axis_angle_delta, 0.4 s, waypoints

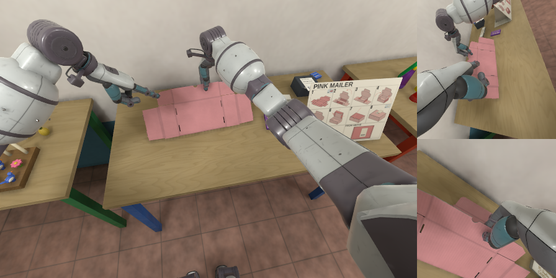R 848 -122 941, -34 -1 -94, 94 5 -34, 0, tips 24 59 149, 31 75 157, 4 77 152. L 609 210 1082, -4 24 -97, -48 85 23, 0, tips 42 -101 107, 38 -180 116, 8 -50 80. Base. Head -9 54. Camera 107 -12 1532, 58 -9 -81, -16 -99 0

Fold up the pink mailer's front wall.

right position: 0.0 -0.1 -0.4; rotation: -0.42 -0.90 0.10 0.5; thumb: 0.0 1.3 -0.6; index: -0.1 -1.0 -0.3; middle: 0.2 -1.5 -0.8
left position: 0.3 0.1 -0.4; rotation: 0.01 1.00 -0.01 0.2; thumb: 0.0 0.0 0.0; index: 0.0 0.0 0.0; middle: 0.0 0.0 0.0
base: 0.0 0.0 0.0
